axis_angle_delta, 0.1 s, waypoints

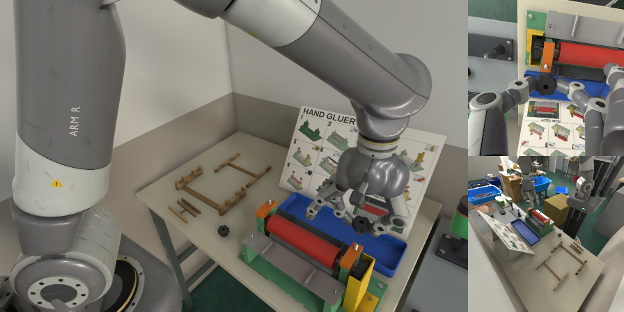R 453 -311 1080, 2 -1 -100, 4 100 -1, 27, tips 0 -26 175, 30 96 176, 0 24 177, -30 95 176. Base. Camera 16 -368 1518, 64 54 -55, 59 -80 -10

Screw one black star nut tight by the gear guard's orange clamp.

position: -0.1 0.0 -2.9; rotation: 0.15 0.36 0.92 4.0; gripper: 1.2; thumb: 0.0 2.5 -1.0; index: 0.0 0.0 0.0; middle: 0.0 -3.9 -1.9; ring: 0.0 0.0 0.0
base: 0.0 0.0 0.0
